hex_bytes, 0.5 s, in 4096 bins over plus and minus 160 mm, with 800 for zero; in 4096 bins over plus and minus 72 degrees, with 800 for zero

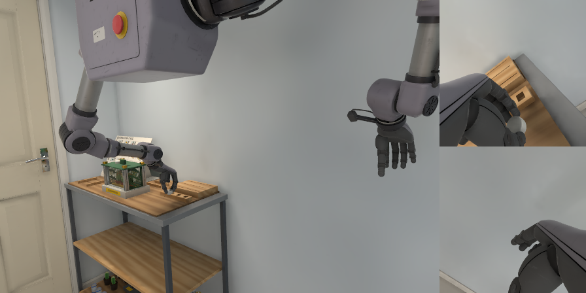R 454 185 750, 0 100 0, 66 0 75, 96, tips 15 -12 123, 26 105 124, 5 106 125, -16 106 122, -40 102 103. L -245 370 1234, 0 100 0, -63 0 -78, 21, tips 15 -28 124, 22 -64 125, 5 -65 125, -12 -42 57, -28 -40 51. Base. Camera 453, -1 14 99, 100 4 0

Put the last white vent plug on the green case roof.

8008008008008008000008008008008008008008008008008008008008008008003267DC51B7F77F970FEF08008008008008008008008008007FD7DF7EF800800800800800800
